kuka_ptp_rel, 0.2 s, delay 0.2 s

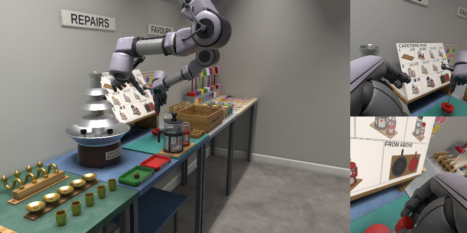R joints -12 1 76 -40 -53 84, 345 -363 167, 0 1 -100, 47 -88 0, 14, tips 14 33 123, 22 63 125, 5 62 125, -12 42 56, -28 40 51. L joints -45 5 131 68 -55 -30, 200 82 361, -6 -73 -68, -92 31 -25, 96, tips 15 10 124, 26 -103 125, 5 -104 125, -16 -104 121, -39 -101 104. Torso joints 767. Base. Camera -454 1042 513, 43 -88 -23, -90 -44 1

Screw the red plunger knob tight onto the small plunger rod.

R: PTP_REL {A1 7.03, A2 -0.04, A3 -6.96, A4 5.67, A5 -12.44, A6 17.06}
R: GRIP(0.0)
